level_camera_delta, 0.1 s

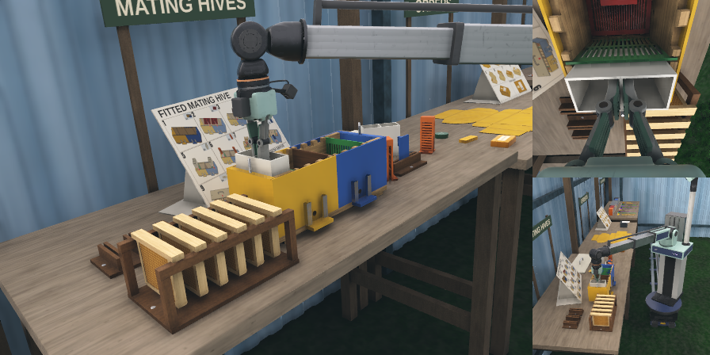R -34 240 871, 0 100 -1, 66 0 -75, 3. Camera 408, -3 31 95, 100 10 0

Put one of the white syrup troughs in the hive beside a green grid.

R500542500500500500497
